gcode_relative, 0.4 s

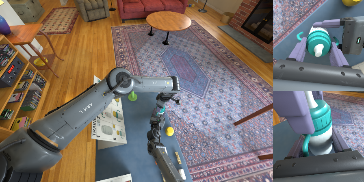R 620 143 45, 90 31 -29, 32 -95 0, 62. L 623 145 110, 0 0 -100, -100 -3 0, 59. Head 38 54. Camera 218 46 819, 46 37 -81, 62 -78 0

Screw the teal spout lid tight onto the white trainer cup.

T1 G91 G1 X0.0 Y0.0 Z0.0 A0.0 B0.0 C0.0 S89.7
T2 G91 G1 X0.0 Y0.0 Z0.0 A0.0 B0.0 C0.0 S83.9
